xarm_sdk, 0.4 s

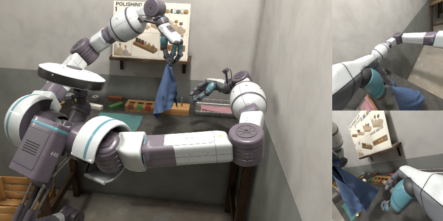R 712 -261 994, -50 63 -59, 78 62 1, 37, tips 22 29 153, 30 87 155, 6 87 155. L 630 -165 1176, 1 0 -100, 12 99 0, 0, tips 21 -45 152, 30 -60 154, 6 -58 153. Base. Camera -586 -866 1582, 78 46 -43, 52 -85 3
right.set_servo_cartesian([712.2, -261.3, 993.8, 179.4, -53.6, 129.1])
right.set_gripper_position(267)
right.move_thumb(21.5, 29.1, 153.4)
right.move_index(29.7, 86.8, 154.8)
right.move_middle(6.0, 86.9, 154.8)
left.set_servo_cartesian([629.7, -165.0, 1176.0, 180.0, 0.4, 172.9])
left.set_gripper_position(0)
left.move_thumb(20.8, -45.0, 151.7)
left.move_index(30.1, -60.2, 154.1)
left.move_middle(5.9, -57.7, 153.0)
base.move(0.0, 0.0, 0.0)

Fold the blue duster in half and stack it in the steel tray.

right.set_servo_cartesian([708.2, -262.4, 995.4, 179.3, -54.7, 125.8])
right.set_gripper_position(270)
right.move_thumb(21.8, 29.4, 153.5)
right.move_index(29.7, 86.9, 155.1)
right.move_middle(6.0, 87.1, 154.9)
left.set_servo_cartesian([629.6, -165.3, 1175.8, 179.8, 0.4, 183.2])
left.move_thumb(23.8, -61.2, 146.1)
left.move_index(28.8, -46.5, 148.1)
left.move_middle(6.0, -54.2, 150.8)
base.move(-0.1, 0.0, 0.0)
